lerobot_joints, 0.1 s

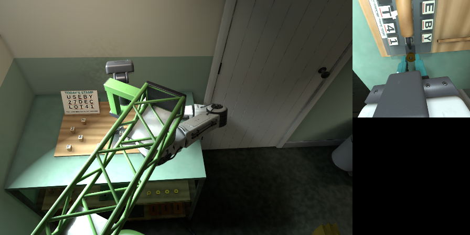R joints 30 78 -114 139 64 -84 -11, 622 187 83, 0 0 -100, 83 56 0, 22. Torso joints 500. Base. Camera -98 -224 1266, 57 21 -79, 41 -91 6
{"j1.pos": 30.3, "j2.pos": 77.6, "j3.pos": -113.9, "j4.pos": 139.1, "j5.pos": 63.8, "j6.pos": -84.4, "j7.pos": -11.4, "grip.pos": 24, "t1.pos": 499.6, "forward.pos": 0.0, "left.pos": 0.0, "turn_left.pos": 0.0}

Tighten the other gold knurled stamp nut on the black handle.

{"j1.pos": 30.4, "j2.pos": 77.5, "j3.pos": -113.8, "j4.pos": 139.0, "j5.pos": 64.0, "j6.pos": -84.3, "j7.pos": -11.4, "grip.pos": 0, "t1.pos": 499.7, "forward.pos": 0.0, "left.pos": 0.0, "turn_left.pos": 0.0}
